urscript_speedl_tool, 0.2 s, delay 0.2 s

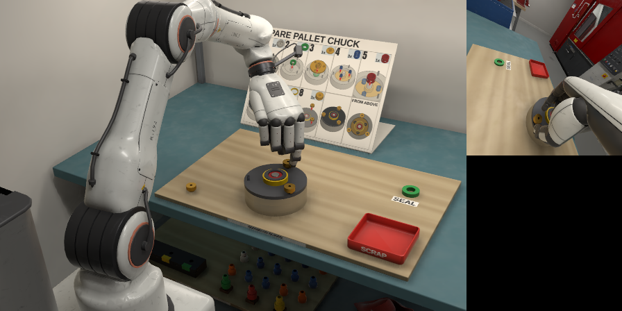R 91 671 1200, 1 100 1, 35 0 -94, 22, tips 21 36 176, 22 97 178, 9 62 105, -14 57 93, -30 56 85. Base. Camera 776, -3 49 87, 100 6 0

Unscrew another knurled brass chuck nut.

speedl(in_tool([-0.002, -0.003, -0.003, -0.01, 0.00, 1.88]), a=5)
rq_move(213)
set_thumb([0.000, 0.000, 0.000])
set_index([0.000, 0.000, 0.000])
set_middle([0.000, 0.000, 0.000])
set_ring([0.000, 0.000, 0.000])
set_little([0.000, 0.000, 0.000])
set_base([0.000, 0.000, 0.00])
